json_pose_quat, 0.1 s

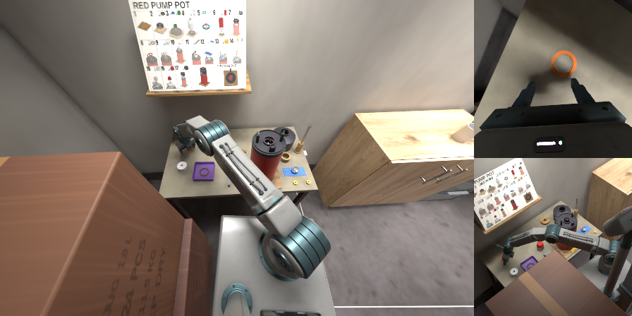R 605 486 737, 18 16 -97, 66 -75 0, 72. Base. Head 2 54. Camera -7 153 1512, 58 2 -81, 4 -100 0
{"arm": {"position": [0.605, 0.486, 0.737], "rotation": [0.043, -0.929, -0.350, -0.114], "gripper": 0.072}, "base": [0.000, 0.000, 0.000], "head": [0.038, 0.948]}

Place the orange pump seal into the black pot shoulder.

{"arm": {"position": [0.607, 0.485, 0.736], "rotation": [0.044, -0.929, -0.350, -0.113]}, "base": [0.035, 0.000, 0.000]}
